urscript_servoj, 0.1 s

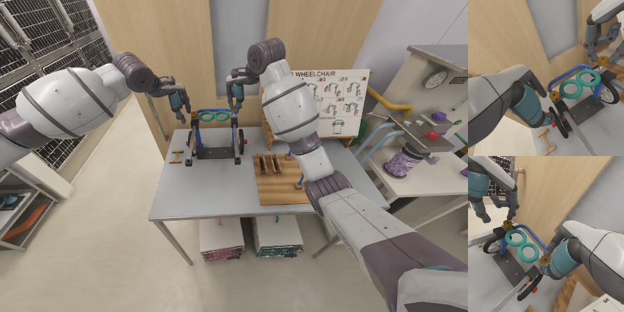R joints 57 13 -24 98 34 -96 11, 761 -37 1154, 0 8 -100, 91 42 3, 9, tips 22 38 153, 23 80 154, 9 55 79. L joints 79 50 -65 103 62 -64 45, 751 166 1130, -1 -20 -98, -98 18 -3, 28, tips 21 -24 153, 22 -92 155, 8 -54 92. Torso joints 556. Head -3 47. Camera 124 -4 1536, 68 -3 -73, -5 -100 0
servoj([1.0028, 0.2207, -0.4113, 1.7154, 0.5907, -1.6749, 0.1950]) # right
rq_move(236) # right
set_thumb([0.022, 0.038, 0.153]) # right
set_index([0.023, 0.080, 0.154]) # right
set_middle([0.009, 0.055, 0.079]) # right
servoj([1.3755, 0.8725, -1.1422, 1.7961, 1.0734, -1.1214, 0.7854]) # left
rq_move(195) # left
set_thumb([0.021, -0.024, 0.153]) # left
set_index([0.022, -0.092, 0.155]) # left
set_middle([0.008, -0.054, 0.092]) # left
set_torso([0.556])
set_head([-0.0511, 0.8197])

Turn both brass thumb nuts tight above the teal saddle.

servoj([0.9971, 0.2215, -0.4125, 1.7145, 0.5889, -1.6685, 0.1933]) # right
rq_move(255) # right
set_thumb([0.023, 0.046, 0.151]) # right
set_index([0.024, 0.072, 0.153]) # right
set_index([0.022, -0.091, 0.155]) # left
set_middle([0.008, -0.054, 0.093]) # left
